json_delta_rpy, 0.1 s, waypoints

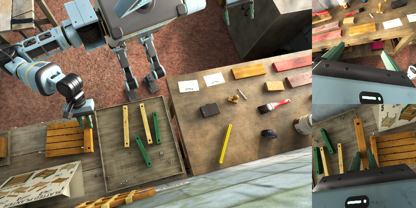R 453 -422 166, 54 -15 -83, -27 -96 0, 21. L 255 520 183, 81 -11 -58, -39 -84 -39, 110. Base. Camera 730 -250 964, -28 17 -94, 44 90 3

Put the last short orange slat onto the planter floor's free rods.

{"right": {"position": {"x": -31.0, "y": -68.0, "z": 4.0}, "rotation": {"roll": -0.3, "pitch": -0.4, "yaw": -1.5}, "grip": 0.00}, "left": {"position": {"x": -0.1, "y": 0.0, "z": 0.0}}, "base": {"forward": 0.3, "left": 0.3, "turn_left": 0.0}}
